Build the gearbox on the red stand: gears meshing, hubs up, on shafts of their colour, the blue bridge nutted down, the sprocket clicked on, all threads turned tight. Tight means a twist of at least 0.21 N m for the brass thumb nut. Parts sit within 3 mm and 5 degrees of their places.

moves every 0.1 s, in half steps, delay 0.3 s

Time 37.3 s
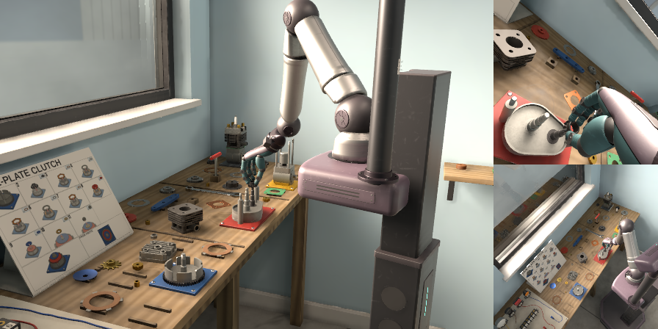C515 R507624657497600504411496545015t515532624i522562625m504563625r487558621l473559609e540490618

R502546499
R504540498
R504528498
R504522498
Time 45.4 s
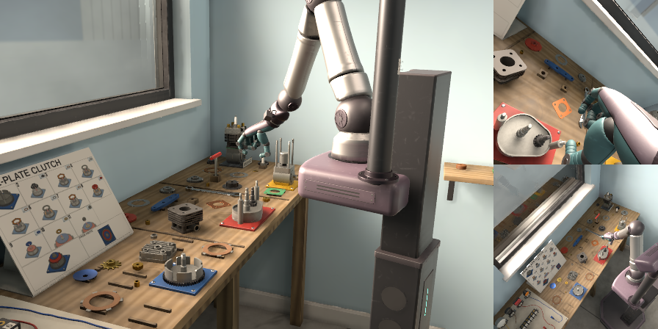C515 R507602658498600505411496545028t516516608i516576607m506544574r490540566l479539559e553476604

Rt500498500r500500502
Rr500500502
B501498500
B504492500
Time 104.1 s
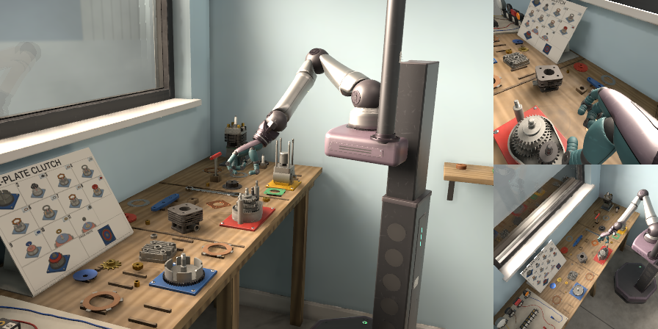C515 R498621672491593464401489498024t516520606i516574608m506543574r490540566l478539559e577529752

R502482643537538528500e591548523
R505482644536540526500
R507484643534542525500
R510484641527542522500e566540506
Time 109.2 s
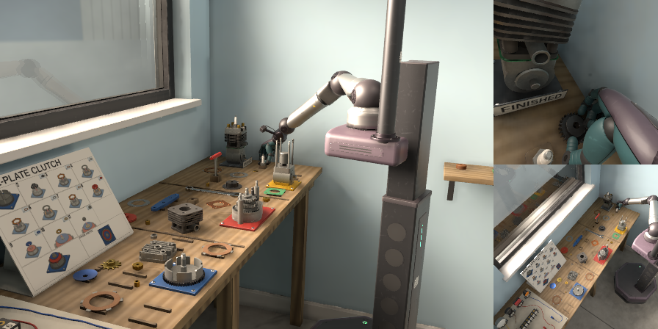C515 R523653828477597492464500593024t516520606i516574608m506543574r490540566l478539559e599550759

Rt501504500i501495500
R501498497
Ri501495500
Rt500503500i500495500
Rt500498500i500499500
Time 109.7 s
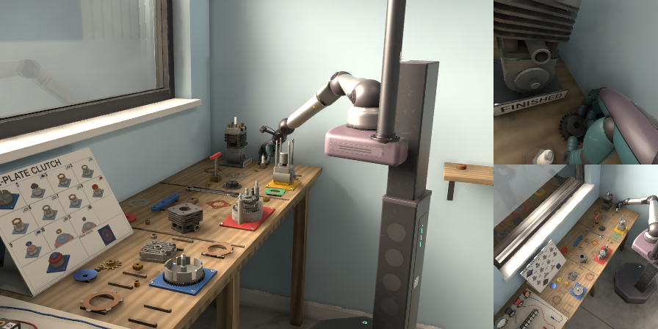C515 R522654828477597492464500593020t517522606i517571608m506543574r490540566l478539559e599551759

Rt500506498i501492497m500500498r500500498l501500499
Rt501515495i503485492m500500497r500500497l501501498
Rt502522492i504480489m500500497l501501497
R501496497m500500497r500500497
R501490497t502523490i504479488m500500497r500500497l500500498
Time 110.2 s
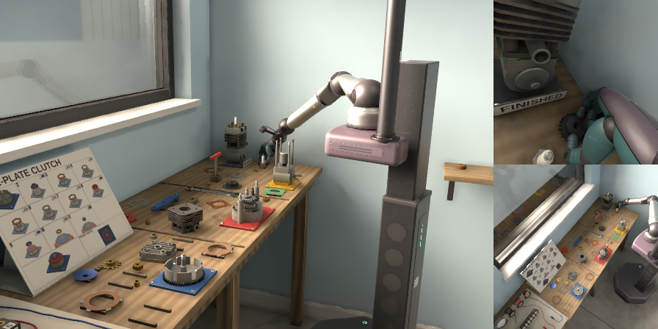C515 R522654828477597492464500593017t517524606i517567608m507543573r490540565l479539558e599551759

R501480497m500500497l500500498
R501458497500498500500m500500497r500500497l500500498
R500432496500496500500i501479488m500500497l500501498
R501400488500490500500t504522490m500500497r500500497l500501498e532440497
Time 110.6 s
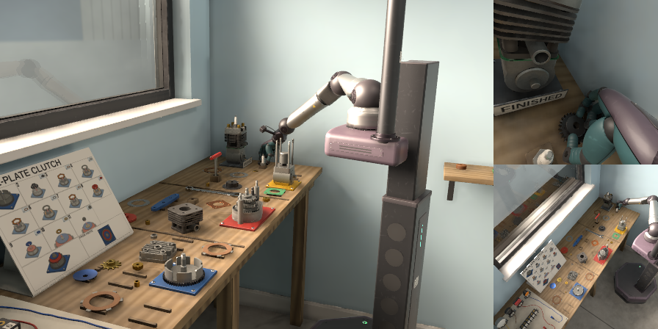C515 R522653827477597491464500593016t516525607i520567608m507544569r490540561l479540555e600550759

R500376478502486499500e545426492
R496362462500480500500t505522489m500500497r499501498l500501498e554422487
R496364445500476500500
R493372427500474500500
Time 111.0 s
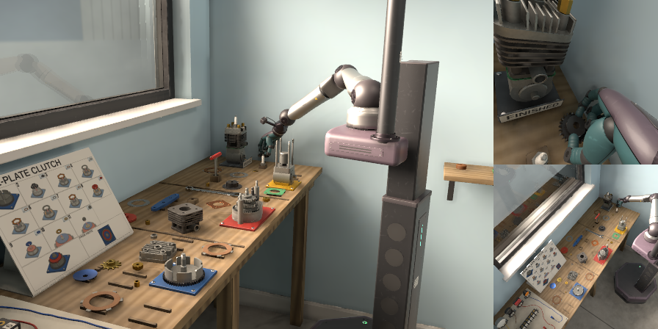C515 R522638826478597491460500592016t516525607i519568608m507544566r491540558l479541553e605540759

R492384407500472500500m500501499r500501499
R489402388500468500500
R489420375498466501500
R488440364498464501500r500501499
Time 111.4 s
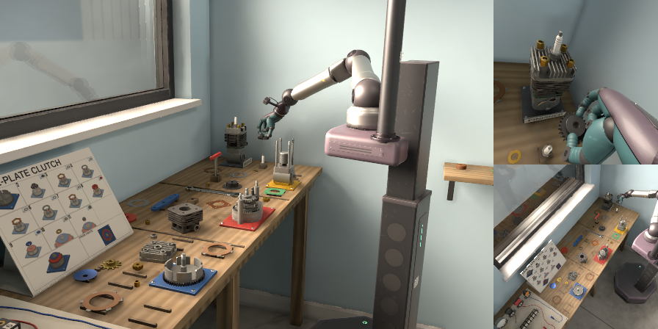C515 R522617817479597488448499586016t518525607i518568608m507544563r490541557l478542552e613529756

R487456358498462501500e535464477
R485472354500460500500
R484482353500460500500
R485492350497458499500
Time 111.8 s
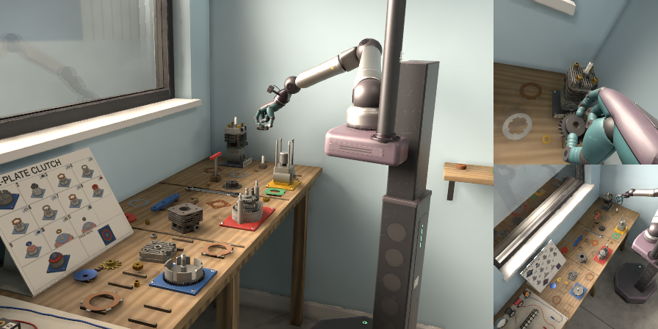C515 R520603792482597484430499571017t518525607i518568608m507545563r490542556l478542551e624516750

R488502351497458499500
R488508351498458501500e500502500
R486514352498458501500
R486518352500458500500
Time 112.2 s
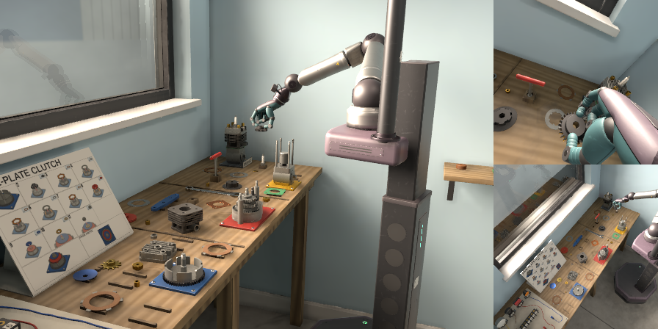C515 R517601769487597480416500554017t518525607i518568608m507545563r490543556l478542551e626513748

R486522352500458500500
R486524352500460500500e455500510
R486524352498460501500e441494508
R487524354498462501500e428486504
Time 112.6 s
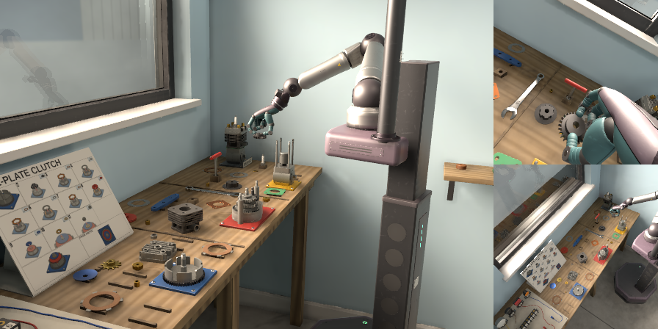C515 R515604743492597478405500531017t518525607i518568608m507545563r490543556l478542551e625513748

R488524355498464501500
R487524354500466500500
R487524354500466500500
R489524353500468500500e393506495
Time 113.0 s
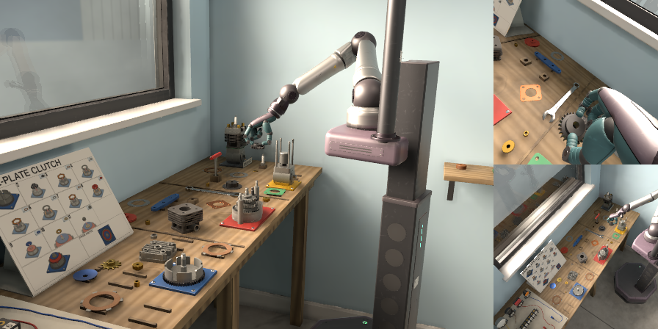C515 R513609717498597476400499507017t518525607i518568608m507545563r490543556l478542551e615512749

R490526352499472498500e411560519
R490528354498476501500e413598532
R490528359498478501500e407610526
R490534372501482502500e404610514
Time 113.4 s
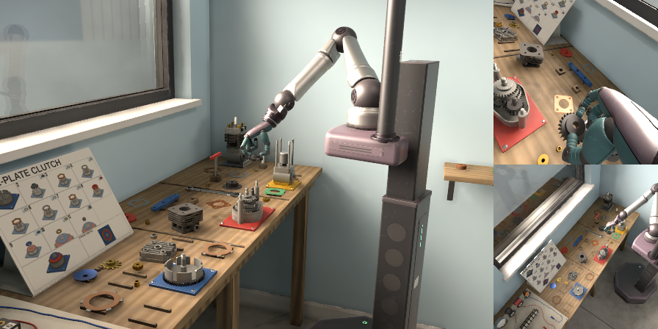C515 R510614688504597477401500484017t518525607i518568608m507545563r490543556l478542551e592511748

R491540392500486500500e411604503
R494538424e434586498
R498534454500496500500
R502526478
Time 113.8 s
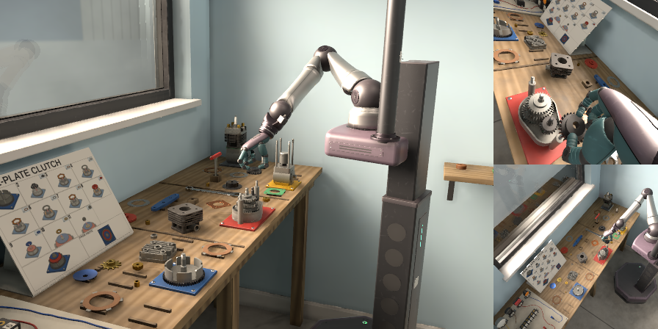C515 R508620664507597477404500473017t518525607i518568608m507545563r490543556l478542551e576530751

R502520490
R503510496
R502504499
hold
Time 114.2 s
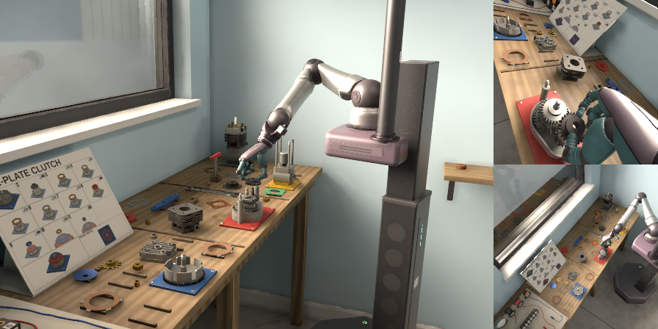C515 R508626658507597477404500471017t518525607i518568608m507545563r490543556l478542551e570538751

hold
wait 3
R504498503
hold
hold
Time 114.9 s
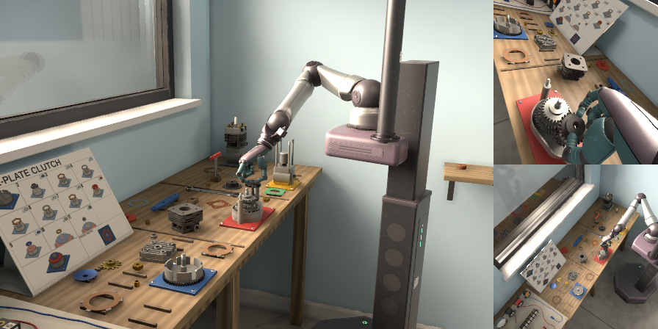C515 R508627658507597477404500471017t518525607i518568608m507545563r490543556l478542551e569540751

hold
R502500499503500496500
R499502498503502492500
R499504498503502492500t502523488i503479489
R499504498
